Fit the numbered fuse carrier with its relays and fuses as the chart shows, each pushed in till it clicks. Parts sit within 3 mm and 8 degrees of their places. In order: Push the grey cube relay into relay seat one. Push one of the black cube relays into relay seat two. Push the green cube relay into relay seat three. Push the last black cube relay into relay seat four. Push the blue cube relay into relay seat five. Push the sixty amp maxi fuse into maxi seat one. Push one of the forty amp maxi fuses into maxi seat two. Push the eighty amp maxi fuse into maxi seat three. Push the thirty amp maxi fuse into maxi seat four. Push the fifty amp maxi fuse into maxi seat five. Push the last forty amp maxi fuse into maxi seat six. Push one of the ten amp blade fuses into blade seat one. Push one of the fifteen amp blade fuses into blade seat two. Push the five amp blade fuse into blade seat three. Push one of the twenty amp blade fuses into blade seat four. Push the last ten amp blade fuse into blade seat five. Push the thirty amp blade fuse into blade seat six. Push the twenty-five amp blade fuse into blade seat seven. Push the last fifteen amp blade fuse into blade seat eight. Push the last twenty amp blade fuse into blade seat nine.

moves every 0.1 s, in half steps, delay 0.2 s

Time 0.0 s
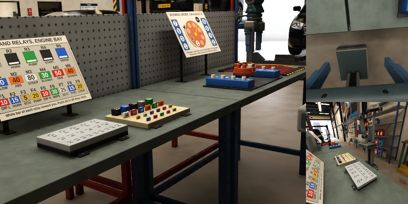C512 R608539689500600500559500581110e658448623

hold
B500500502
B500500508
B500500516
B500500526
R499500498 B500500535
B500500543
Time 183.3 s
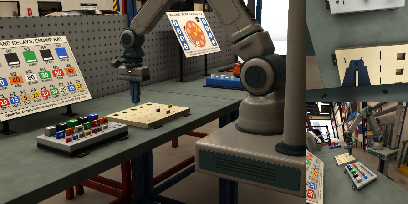C512 R476574589500600500420500560004e537461556

R446506408
R450512417
R457520430
R469530448e466516478
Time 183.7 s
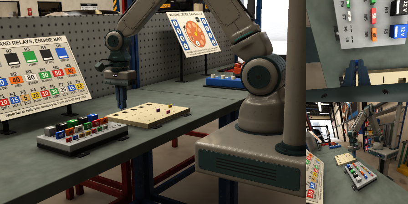C512 R465574571500600500420500560004e531461549

R478534464e468518484
R489534478
R496526491
R499516498
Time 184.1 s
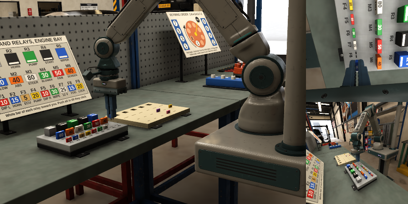C512 R459580559500600500420500560004e525464545

R500506500
hold
hold
hold
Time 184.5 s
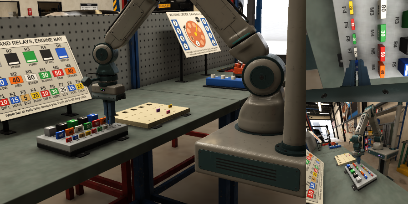C512 R458583558500600500420500560004e522466545

R500502500
R501504502
R501510502
R501512502
R500514500
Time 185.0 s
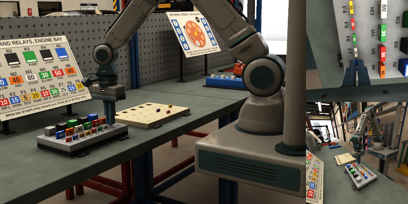C512 R458584558500600500420500560004e522466545

R500516500
R500518500
R500522500
hold
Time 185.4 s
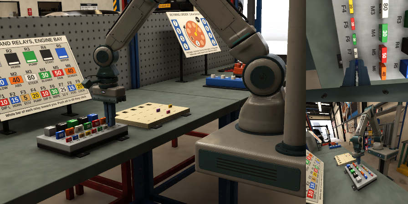C512 R458585558500600500420500560004e521467545

hold
R500506500
R500500500
R500498500
hold
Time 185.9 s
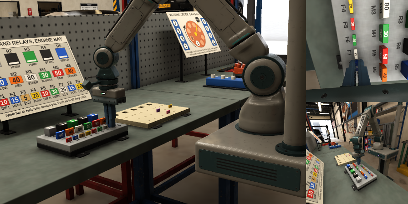C512 R458586558500600500420500560004e521467545

hold
hold
R500498500500500500516
hold
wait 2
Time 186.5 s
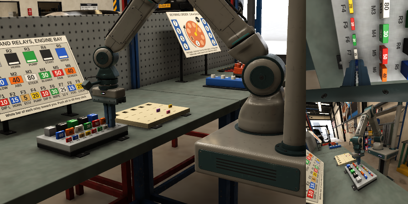C512 R458586558500600500420500560004e521467545

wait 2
R501488502
R502474503
R510462517
R522462536
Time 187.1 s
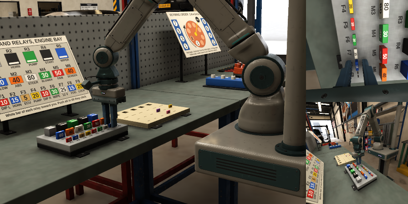C512 R458585558500600500420500560020e521467545

R540468563
R553478580
R561488591
R562494596
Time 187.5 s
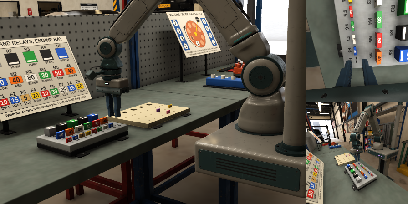C512 R462578564500600500420500560020e527463547

R562498596
R562498596
R562498596
R562500596
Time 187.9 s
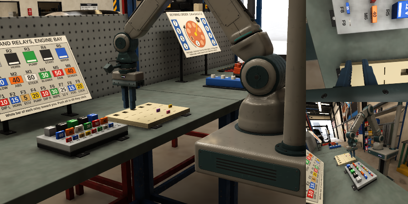C512 R474576583500600500420500560020e535461554

R562500596
R562500596
R562500596
R562500596
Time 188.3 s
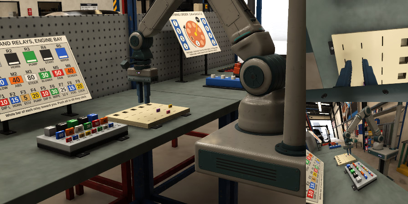C512 R486576603500600500420500560020e540461562

R561502594
R560506593
R555512586
R548520574
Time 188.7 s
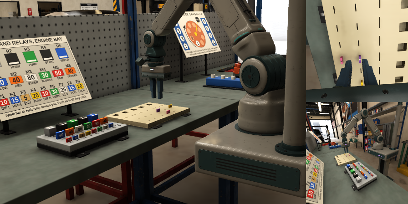C512 R499576622500600500420500560020e545464571

R537530555
R525536536e496524528
R513534520
R504528509
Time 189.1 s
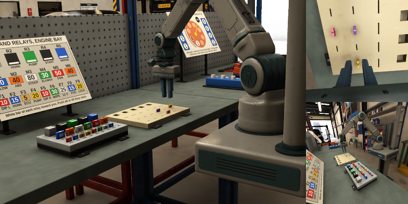C512 R508580637500600500420500560020e548469579

R501516502
hold
R500500500
hold
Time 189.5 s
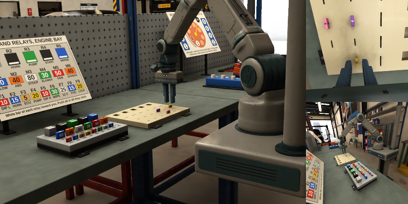C512 R510586640500600500420500560020e547472583

hold
R500510500
R502520499
R502524499
R500520500
R500512500
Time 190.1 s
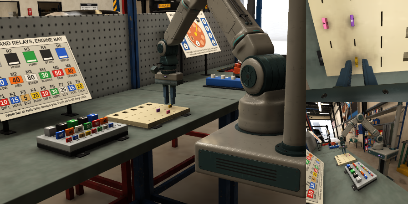C512 R510588640500600500420500560020e547473583

hold
hold
R500500500500500500487
hold
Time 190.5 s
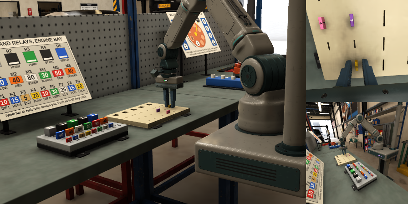C512 R510591640500600500420500560020e546474585

hold
R500500500500500500497
hold
hold
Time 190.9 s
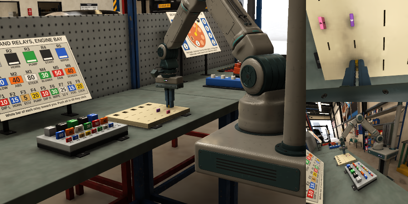C512 R510591640500600500420500560005e546474585

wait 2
R500476500
R499452498
R494432492
R488434481
R473446460
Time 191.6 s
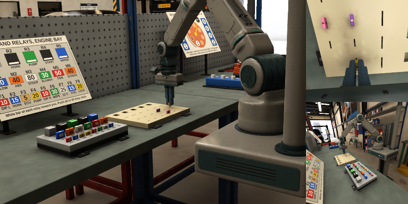C512 R510586641500600500420500560004e547472583

R459462436
R447478417
R443488411
R442496406
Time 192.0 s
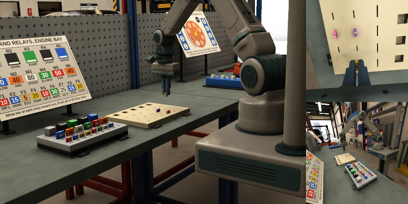C512 R505575633500600500420500560004e548466575

R439498406
R439500406
R439500406
R442500406
